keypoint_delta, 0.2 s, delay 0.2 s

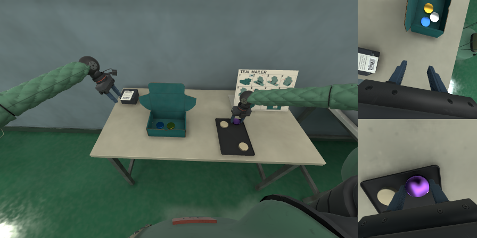R 408 743 638, 0 100 0, 100 0 -4, 55. L -365 531 639, 34 94 -1, -4 0 -100, 51. Base. Head -12 48. Camera 1553, 0 75 66, 100 0 0

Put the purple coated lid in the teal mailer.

R473404491510499500490499501 L500499498500499501500499501 B500500500
